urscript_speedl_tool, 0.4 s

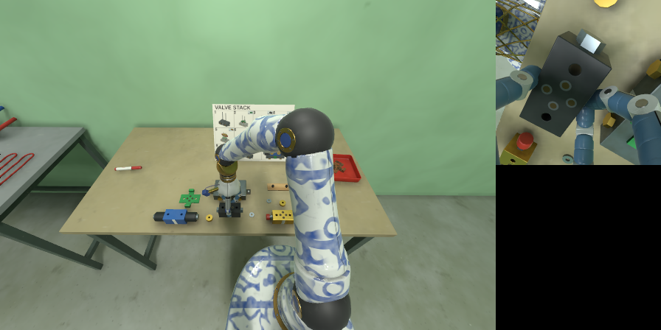R -73 661 370, -1 98 -20, 2 20 98, 31, tips 0 -45 146, 5 12 142, -6 12 142. Base. Head 0 48. Camera 732, 0 74 67, 100 0 0

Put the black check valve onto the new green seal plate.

speedl(in_tool([0.008, 0.035, -0.238, -0.04, -0.01, 0.00]), a=5)
rq_move(227)
set_thumb([0.000, 0.000, 0.000])
set_index([0.000, 0.000, 0.000])
set_middle([0.000, 0.000, 0.000])
set_base([0.000, 0.000, 0.000])
set_head([0.00, 0.00])
